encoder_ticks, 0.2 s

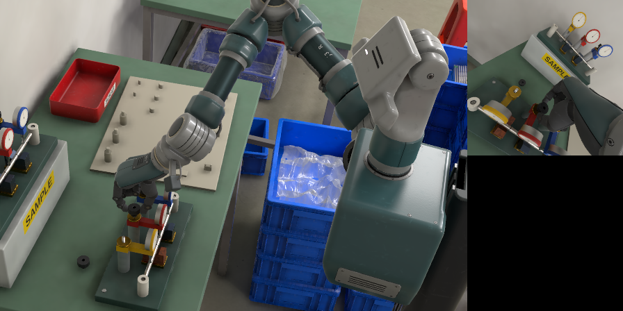R joints 113 34 -126 121 -127 55 -89, 503 -35 131, 0 -1 -100, 98 21 -1, 11, tips 14 29 124, 15 65 125, 6 45 63, -10 43 56, -22 42 51. Torso joints 717. Base. Camera 115 884 1183, 16 -73 -67, -95 -29 10
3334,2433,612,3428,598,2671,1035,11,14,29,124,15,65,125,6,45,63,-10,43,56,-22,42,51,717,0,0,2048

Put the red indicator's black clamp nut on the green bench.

3359,2478,575,3411,643,2494,797,0,13,40,121,17,53,121,6,45,63,-11,42,56,-21,41,51,717,0,0,2048
